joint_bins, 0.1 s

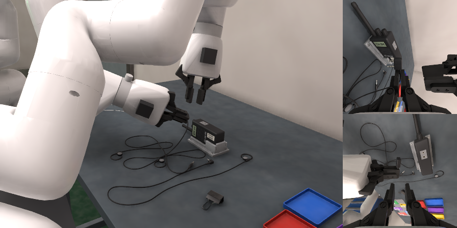R joints 43 36 -9 56 7 104 -39, 502 27 172, -23 -13 -96, 94 -27 -19, 22. L joints 46 6 4 157 33 -52 75, 466 43 111, 85 -36 -39, 33 -23 92, 3. Camera 95 -611 417, 43 82 -37, 89 -46 3

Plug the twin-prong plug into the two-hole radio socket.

126 147 130 94 130 145 133 62 131 137 130 124 135 114 132 0
